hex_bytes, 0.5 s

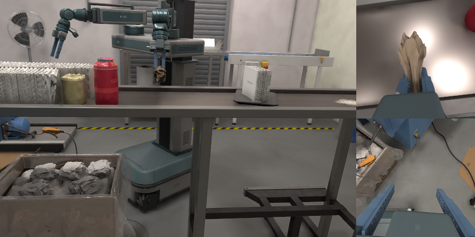R -690 211 1671, -29 93 -22, -60 0 80, 80. L -68 211 1182, 2 93 -36, -100 -1 -6, 16. Camera 1152, 1 32 95, 100 -4 0

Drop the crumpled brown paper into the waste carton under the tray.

8008008008008008000006959A179779C79F925DA1
